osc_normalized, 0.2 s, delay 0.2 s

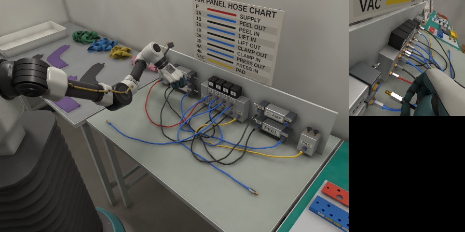R 418 -653 108, 16 -18 -97, -74 -68 1, 0, tips 18 35 106, 19 51 108, 7 45 62, -10 43 56, -22 43 50. Base. Camera -731 -612 854, 78 0 -63, -6 -100 -7

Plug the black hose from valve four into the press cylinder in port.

[0.021, -0.021, 0.007, 0.000, 0.000, 0.000, 1.00, 0.000, 0.000, 0.000, 0.000, 0.000, 0.000, 0.000, 0.000, 0.000, 0.000, 0.000, 0.000, 0.000, 0.000, 0.000, 0.000, 0.000, 0.000]
